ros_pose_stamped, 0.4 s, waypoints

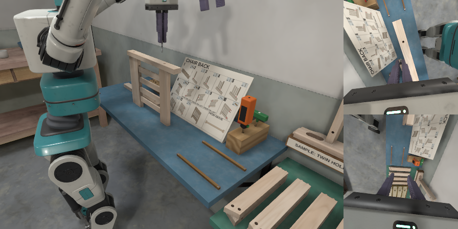R 447 -350 540, 17 -14 -98, 96 23 14, 48. L 437 20 387, 0 0 -100, -100 -8 0, 8. Base. Camera 97 -910 563, 34 81 -49, 92 -38 1
right_pose: {position: {x: 0.4466, y: -0.3504, z: 0.5402}, orientation: {x: 0.620, y: 0.777, z: -0.001, w: 0.110}}
right_gripper: {position: 0.0477}
left_pose: {position: {x: 0.4370, y: 0.0197, z: 0.3868}, orientation: {x: -0.736, y: 0.677, z: 0.003, w: 0.000}}
left_gripper: {position: 0.0084}
base: {forward: 0.0000, left: 0.0000, turn_left: 0.000}

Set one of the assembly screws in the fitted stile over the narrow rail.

right_pose: {position: {x: 0.4466, y: -0.3507, z: 0.5401}, orientation: {x: 0.620, y: 0.777, z: -0.001, w: 0.110}}
left_pose: {position: {x: 0.4214, y: -0.0467, z: 0.3801}, orientation: {x: -0.736, y: 0.677, z: 0.001, w: 0.000}}
left_gripper: {position: 0.0000}
base: {forward: 0.0000, left: 0.0001, turn_left: 0.000}
